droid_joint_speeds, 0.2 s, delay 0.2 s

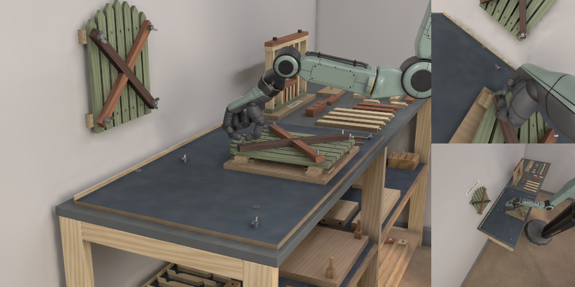R joints -16 8 94 -13 -67 20, 623 135 86, 0 0 -100, 100 -5 0, 4, tips 23 39 129, 25 70 131, 8 54 76, -13 51 68. Torso joints 801. Base. Camera -33 1626 580, 43 -86 -29, -90 -44 -2

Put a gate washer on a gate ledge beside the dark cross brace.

[0.01, 0.01, -0.03, 0.01, 0.02, -0.01, 1.00, 0.000, 0.000, 0.000, 0.000, 0.000, 0.000, 0.000, 0.000, 0.000, 0.000, 0.000, 0.000, 0.000, 0.000, 0.000, 0.00]
